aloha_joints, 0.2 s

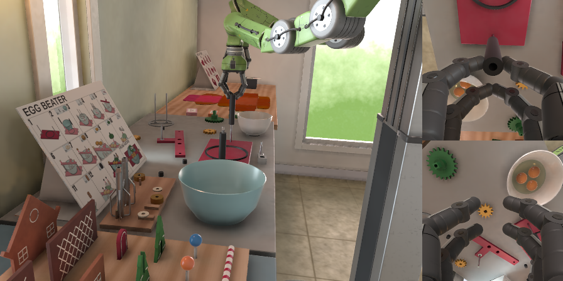R joints 38 -6 83 36 119 149 -65, 437 -477 1087, 0 0 -100, -83 56 0, 25, tips 18 -21 147, 18 20 146, -18 20 146, -18 -21 146. L joints -53 39 21 41 135 127 8, 428 -266 1014, -1 0 -100, 100 0 -1, 14, tips 19 15 146, 18 -15 146, -18 -5 145, -18 5 145. Torso joints 836. Base. Camera 313 1099 1269, 13 -94 -31, -99 -15 3
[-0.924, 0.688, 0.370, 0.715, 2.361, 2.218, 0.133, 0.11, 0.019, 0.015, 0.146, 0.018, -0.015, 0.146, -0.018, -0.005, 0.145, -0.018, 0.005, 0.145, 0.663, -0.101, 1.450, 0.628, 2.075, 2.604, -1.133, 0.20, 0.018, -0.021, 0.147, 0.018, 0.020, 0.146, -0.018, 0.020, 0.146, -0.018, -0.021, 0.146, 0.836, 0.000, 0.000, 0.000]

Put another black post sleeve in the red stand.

[-0.924, 0.706, 0.273, 0.711, 2.444, 2.080, 0.216, 0.00, 0.019, -0.013, 0.131, 0.019, 0.025, 0.121, -0.018, 0.030, 0.119, -0.018, -0.030, 0.119, 0.663, -0.104, 1.453, 0.629, 2.074, 2.605, -1.134, 0.20, 0.018, -0.021, 0.146, 0.018, 0.021, 0.146, -0.018, 0.021, 0.146, -0.018, -0.021, 0.146, 0.836, 0.000, 0.000, 0.000]
